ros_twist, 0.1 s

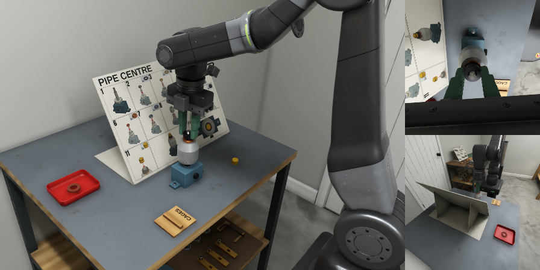R 528 5 156, 0 0 -100, -99 -13 0, 26. Base. Camera 12 556 598, 56 -65 -51, -74 -67 5

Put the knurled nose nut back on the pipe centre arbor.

twist: {linear: {x: 0.000, y: 0.000, z: 0.000}, angular: {x: 0.00, y: 0.00, z: -1.90}}
gripper: {position: 0.000}
cmd_vel: {linear: {x: 0.000, y: 0.000}, angular: {z: 0.00}}
